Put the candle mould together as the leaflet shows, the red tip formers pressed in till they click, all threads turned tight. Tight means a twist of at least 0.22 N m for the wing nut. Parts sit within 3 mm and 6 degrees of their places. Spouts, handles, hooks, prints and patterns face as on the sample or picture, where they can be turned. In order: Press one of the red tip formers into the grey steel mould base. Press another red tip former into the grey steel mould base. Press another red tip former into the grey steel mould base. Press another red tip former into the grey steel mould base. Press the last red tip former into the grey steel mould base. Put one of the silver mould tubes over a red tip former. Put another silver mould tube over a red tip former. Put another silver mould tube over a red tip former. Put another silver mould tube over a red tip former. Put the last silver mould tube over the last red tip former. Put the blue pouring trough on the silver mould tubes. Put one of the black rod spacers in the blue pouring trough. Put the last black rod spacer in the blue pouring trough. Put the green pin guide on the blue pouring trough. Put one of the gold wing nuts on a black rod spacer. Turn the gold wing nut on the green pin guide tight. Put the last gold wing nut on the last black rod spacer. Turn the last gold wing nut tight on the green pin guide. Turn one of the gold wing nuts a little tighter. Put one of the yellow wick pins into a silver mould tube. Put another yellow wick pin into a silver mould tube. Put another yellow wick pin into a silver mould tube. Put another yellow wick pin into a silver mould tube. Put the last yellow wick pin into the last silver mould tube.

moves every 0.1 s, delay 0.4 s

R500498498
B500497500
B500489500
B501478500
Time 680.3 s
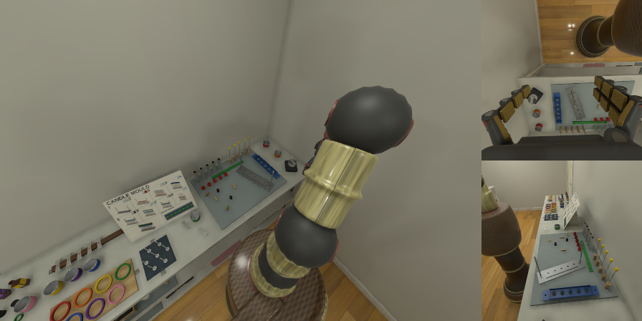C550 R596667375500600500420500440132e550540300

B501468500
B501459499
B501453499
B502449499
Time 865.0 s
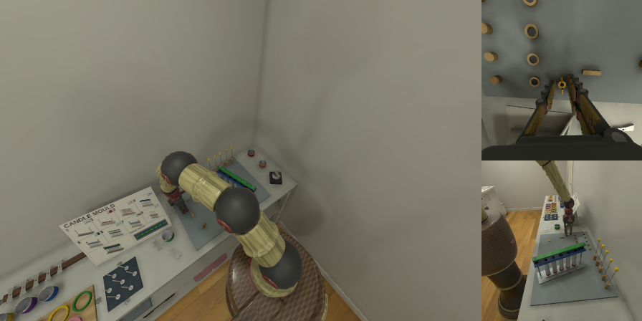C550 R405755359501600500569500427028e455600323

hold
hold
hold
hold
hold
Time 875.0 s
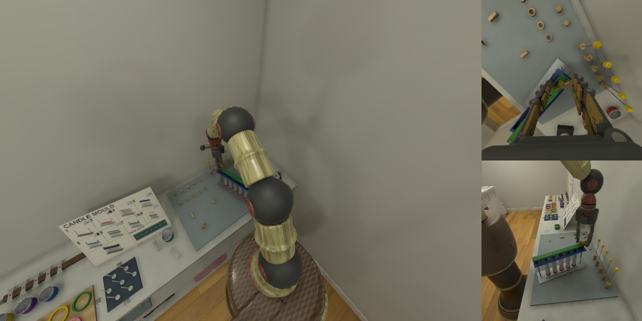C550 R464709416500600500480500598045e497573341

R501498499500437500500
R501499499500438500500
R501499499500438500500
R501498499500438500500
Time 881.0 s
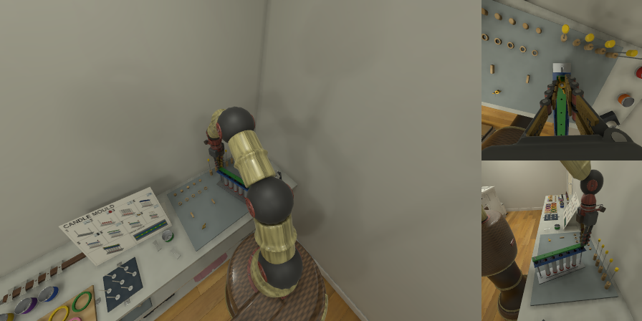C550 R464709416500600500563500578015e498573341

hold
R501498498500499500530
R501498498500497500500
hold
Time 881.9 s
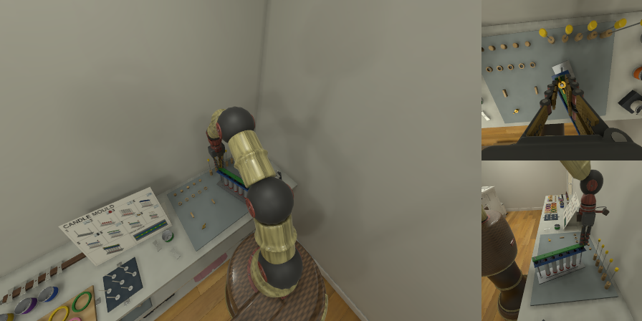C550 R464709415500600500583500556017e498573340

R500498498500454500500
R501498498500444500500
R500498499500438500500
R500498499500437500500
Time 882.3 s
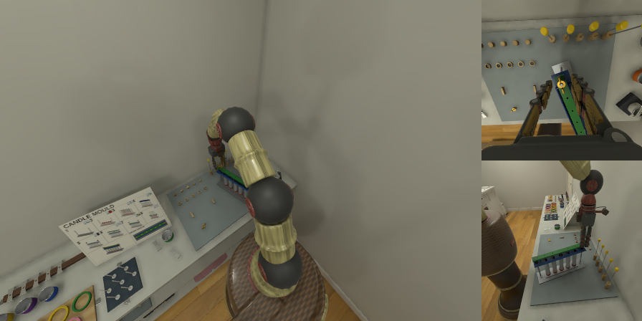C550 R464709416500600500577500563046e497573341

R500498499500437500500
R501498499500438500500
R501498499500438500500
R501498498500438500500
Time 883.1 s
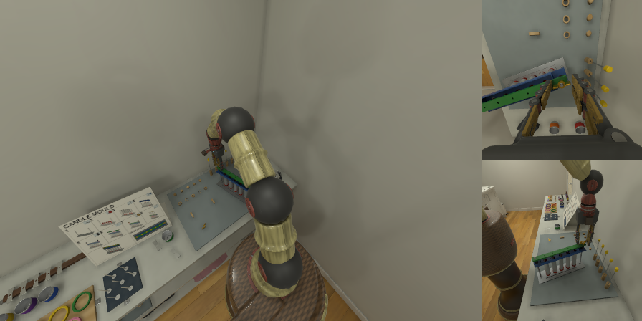C550 R464709416500600500431500573045e497573341

R501498499500437500500
R501498499500437500500
R501499499500438500500
R500498499500438500500
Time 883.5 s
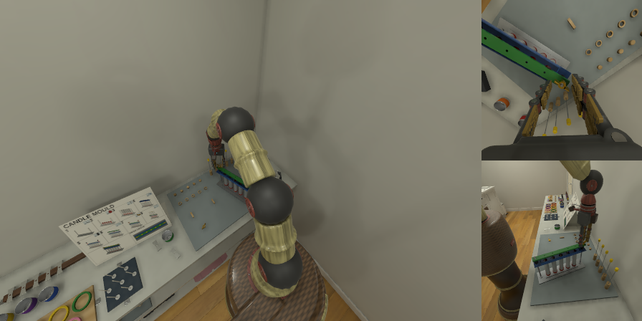C550 R464709416500600500400500492045e497573341

R500498499500438500500
R500498499500437500500
R501498499500437500500
R501498499500438500500
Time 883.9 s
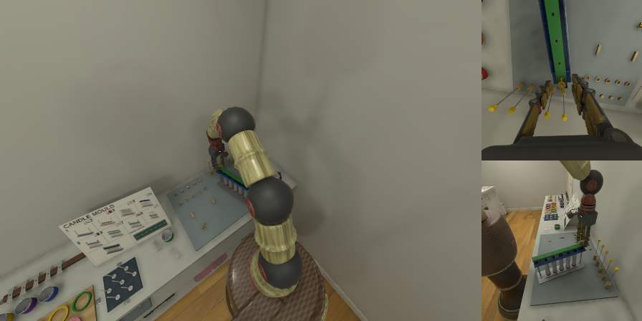C550 R464709416500600500444500417045e497573341

R501498498500438500500
R500498498500437500500
R500498498500437500500
R500498499500439500500
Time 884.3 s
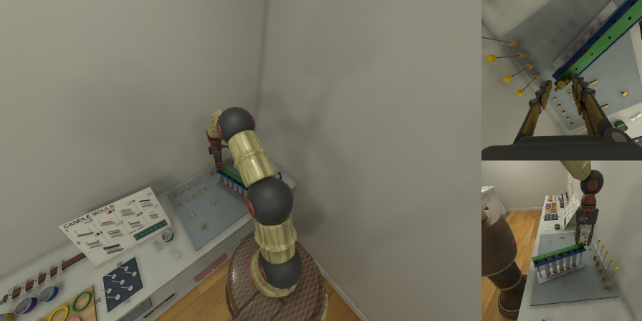C550 R464709416500600500530500404045e497573341

R501499499500447500500
R501499499500458500500
R501498499500476500500
R500498499
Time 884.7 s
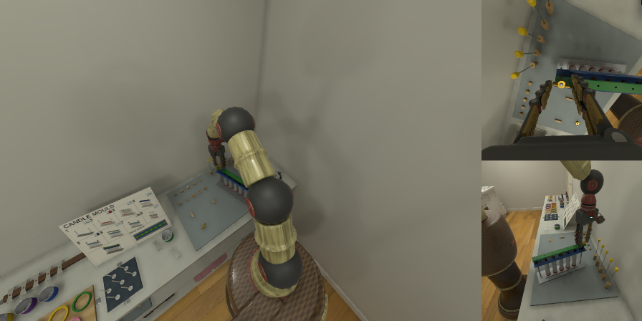C550 R464709416500600500593500463045e497573341

hold
hold
R501498498500499501464
R501498498500498501500
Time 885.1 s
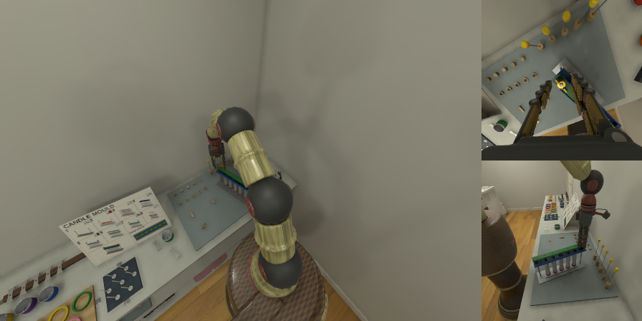C550 R464709416501600500597499522045e497573341

hold
hold
hold
R500499499500503500500
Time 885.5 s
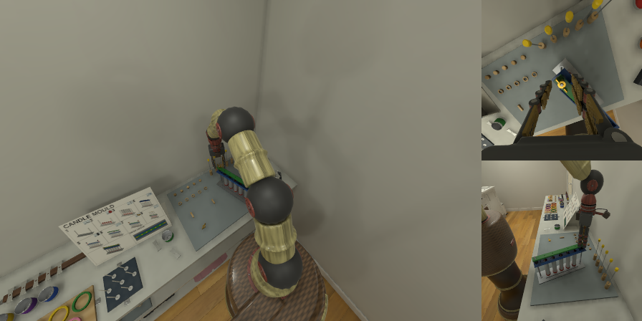C550 R464709416500600500597500524045e497573341

R500498499501516500500
R500498499501533500500
R499498499500548500500
R501498499500558500500
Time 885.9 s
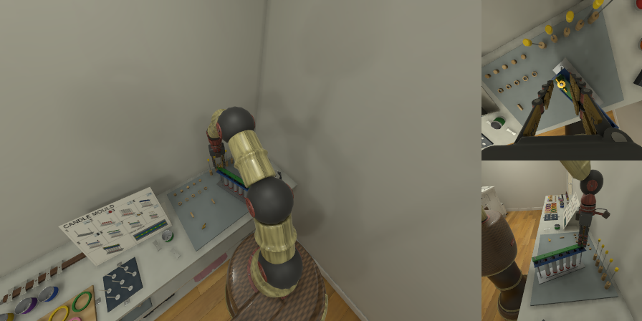C550 R464709416500600500597500524034e497573341

R501498499500562500500
R501498499500563500500
R501498498500563500493
R501498498500562500500
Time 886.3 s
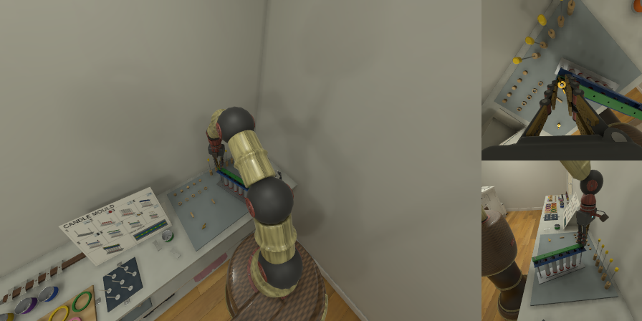C550 R464709416500600500596500474016e497573341

R501498498500562500500
R501498498500563500500
R501498498500563500500
R501498498500563500500
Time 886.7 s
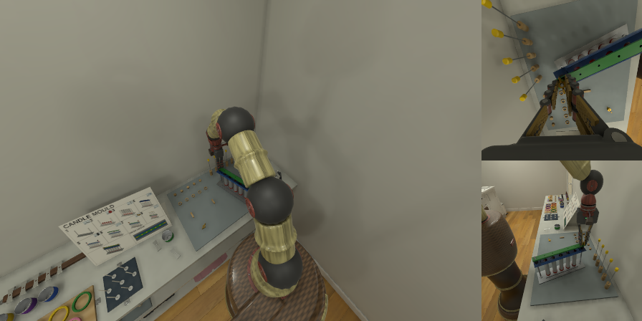C550 R464709416500600501540501408016e497573340

R501498498500563500500
R501498498500563500500
R501498498500562500500
R501498498500562500500
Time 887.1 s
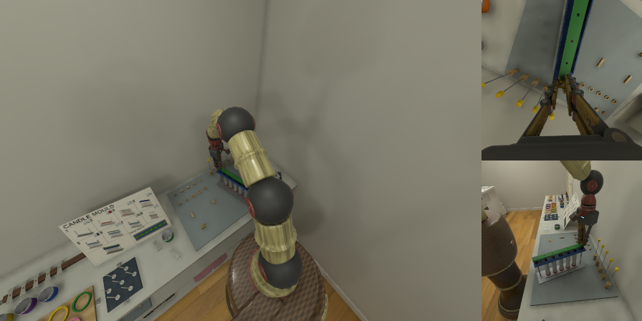C550 R464709416500600500454500411015e497573340

R501498498500563500500
R500498498500563500500
R500498498500563500500
R500498498500563500500
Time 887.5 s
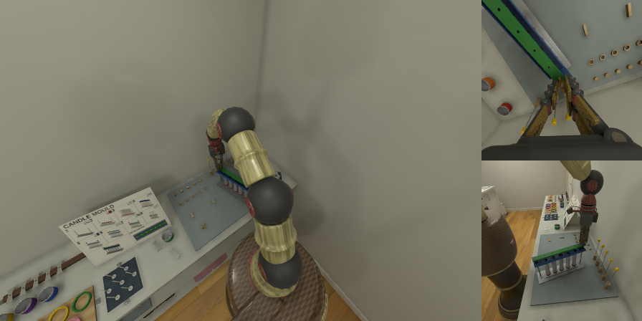C550 R464709416500600500402500480015e497573340

R500498498501563500500
R500498498501562500500
R500498499500562500500
R500498499500563500500
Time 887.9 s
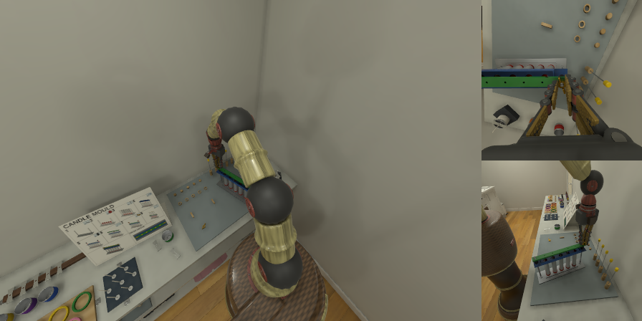C550 R464710416500600500424500565015e497573341

R501498499500563500500
R501498499500561500500
R501498499501554500500
R501498499501544500500
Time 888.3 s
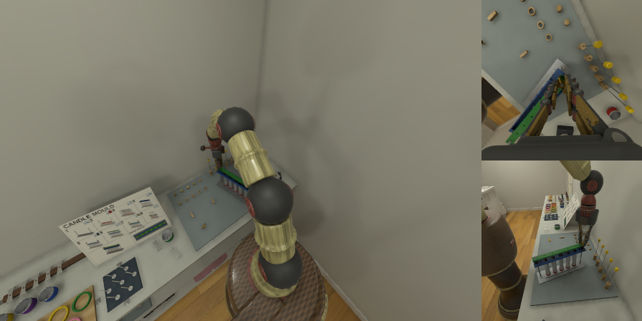C550 R464710416500600500502500600015e497573341

R501498499500526500500
R501498499500510500500
hold
hold
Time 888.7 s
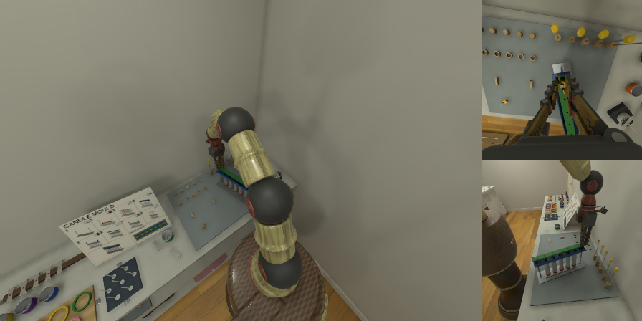C550 R464710416500600500574500567015e497573341

hold
hold
R501498499500499500530
R501498499500498500500
R501498499500498500500
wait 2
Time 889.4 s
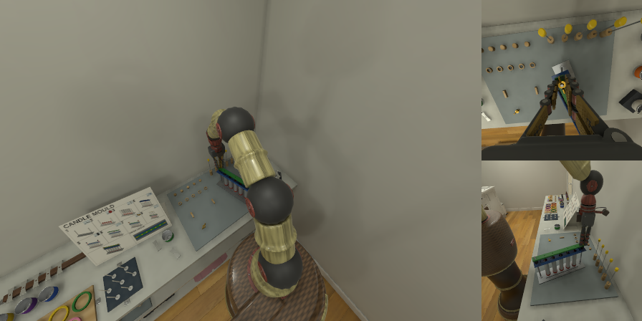C550 R464710416500600500584500555015e497573341

R500499499500497500500
R500499499500484500500
R500498498500469500500
R501498498500454500500
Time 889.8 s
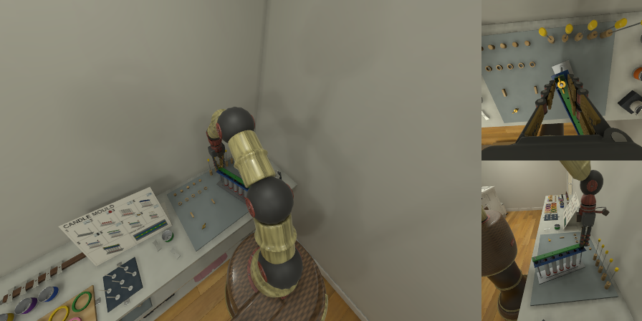C550 R464710416500600500582500557032e497573341

R501498498500444500500
R501498499500439500500
R500498499500437500500
R500498499500437500500
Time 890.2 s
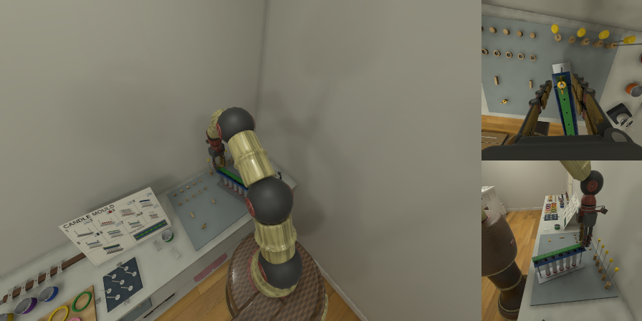C550 R464710416500600500562500578046e497574341

R500499499500437500500
R501498499500438500500
R501498499500438500500
R501498499500438500500
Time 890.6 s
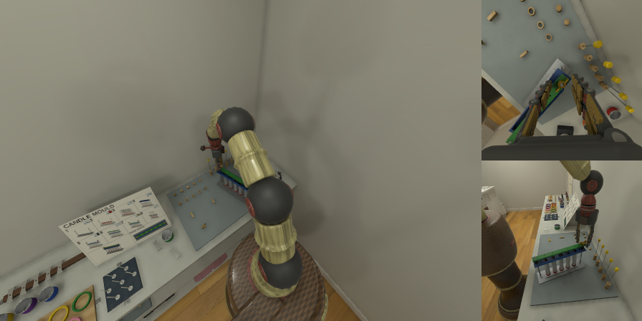C550 R464710416500600500480500598045e497573341

R500499499500437500500
R500498499500437500500
R500498499500438500500
R501498499500438500500
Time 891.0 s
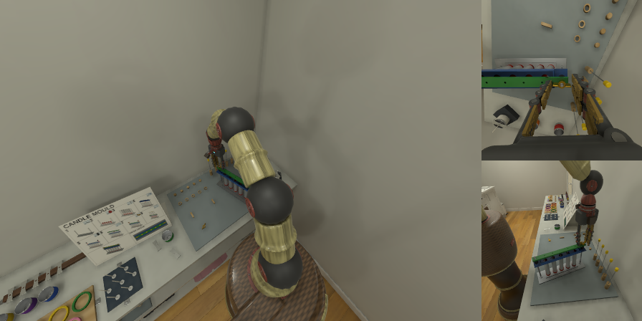C550 R464710416500600501411500546045e497573341

R501499498500437500500
R501498499500437500500
R500498499500438500500
R500498499500438500500
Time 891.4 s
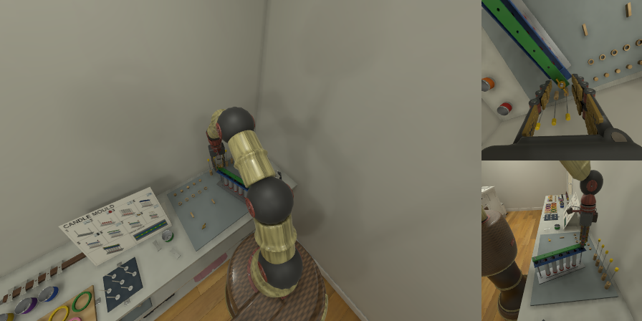C550 R464710416500600501409500460045e497573341

R500499498500438499500
R501498499500437500500
R501498499500437500500
R501498499500438500500
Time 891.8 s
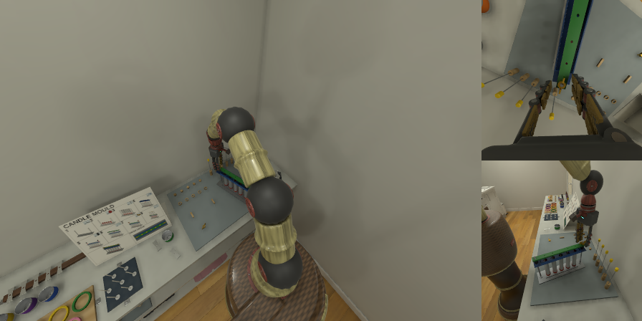C550 R464710416500600500474500403045e497573341

R500498498500438500500
R500498499500437500500
R500498499500439500500
R500498499500447500500
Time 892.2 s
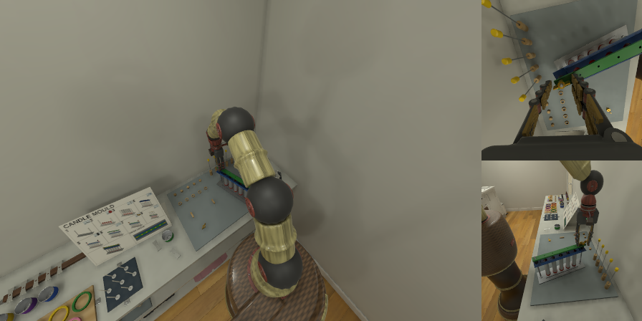C550 R464710416500600500559500420045e497574341

R501498498500458500500
R501499498500476500500
R501499499500491500500
hold
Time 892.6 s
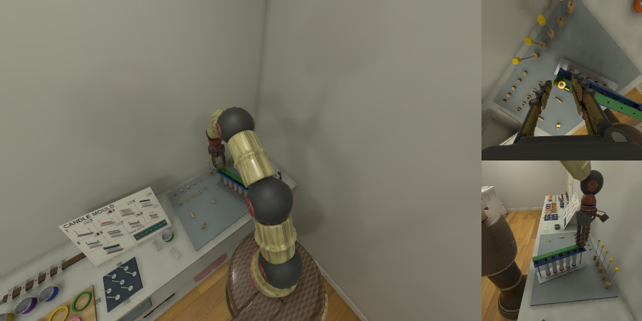C550 R464710416500600500600500494045e497574341

hold
R500498498500500501464
R500498498500499501500
R501498499500499500500
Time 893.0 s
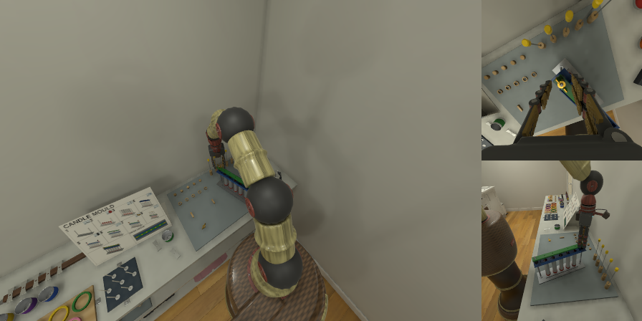C550 R464710416501600500597499524046e497574341

R501498499
hold
R500498499500502500500
R500498499501516500500
R500498499501533500500
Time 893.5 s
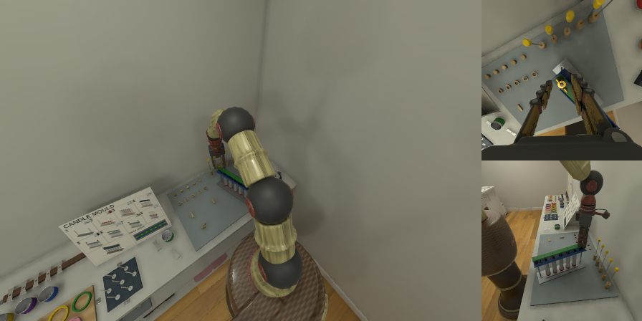C550 R464710416500600500597500525040e497573341

R501498498500549500500
R501498499500558500500
R501498498500562500493
R501498498500563500500
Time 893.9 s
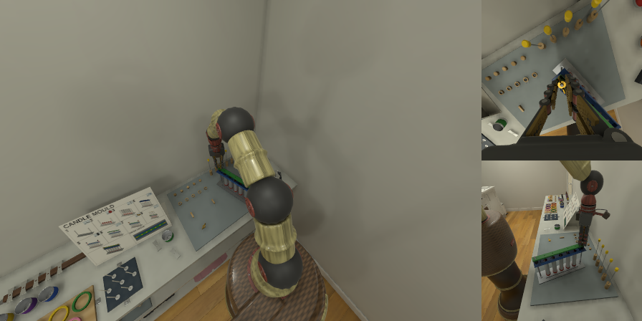C550 R464710416500600500599500517016e497574341

R501498498500563500500
R501498498500562500500
R501498498500562500500
R501498498500563500500
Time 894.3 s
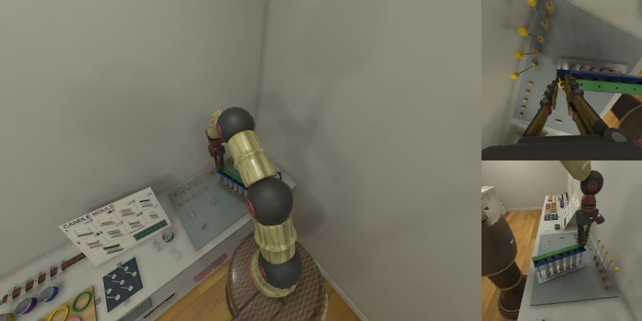C550 R464710416500600500582500443015e497573341

R501498498500563500500
R501498498500563500500
R501498498500563500500
R501498498500563500500
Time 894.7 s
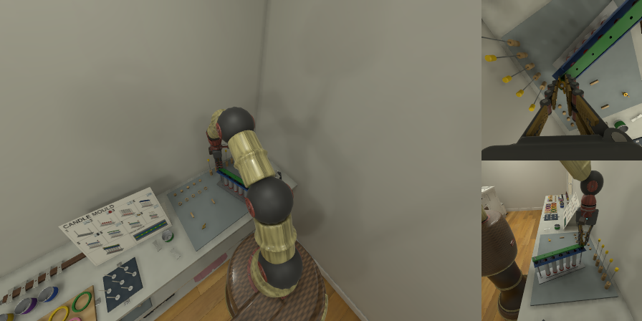C550 R464710416500600500508500400015e497573340

R501498498500562500500
R500498498500562500500
R500498498500563500500
R500498498500563500500
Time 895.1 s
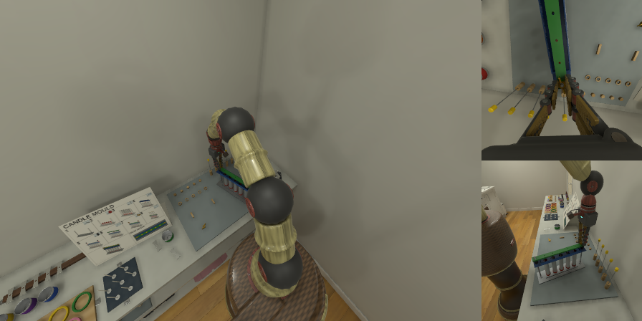C550 R464710416500600500427500432015e497573341

R500498498500563500500
R500498498500563500500
R500498499500563500500
R500498499500562500500
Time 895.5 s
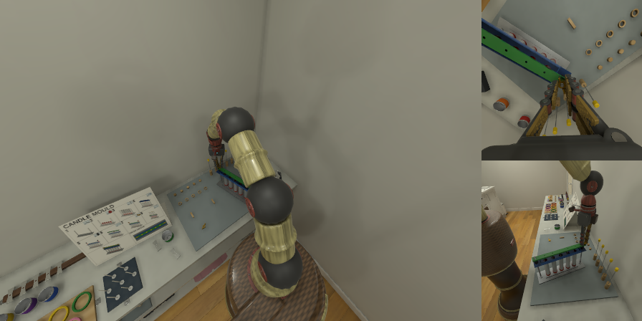C550 R464710416500600500401500514015e497574341

R500498499500562500500
R501498499500563500500
R501498499500563500500
R501498499500561500500
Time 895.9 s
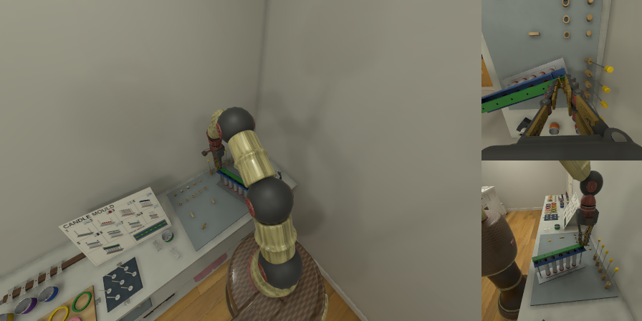C550 R464710416500600500449500586015e497574341

R501498499500555500500
R501498499500545500500
R501498499500526500500
R501498499500510500500
